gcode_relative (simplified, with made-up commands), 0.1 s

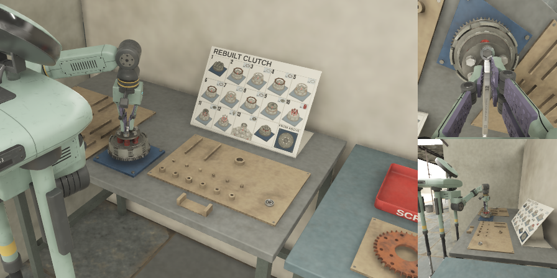R 547 93 123, 2 13 -99, -59 80 9, 10. Base. Camera -301 -855 856, 68 50 -53, 61 -79 3

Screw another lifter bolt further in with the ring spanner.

G91 G1 X0.3 Y-4.8 Z0.0 A-0.2 B0.2 C-12.4 S0.0
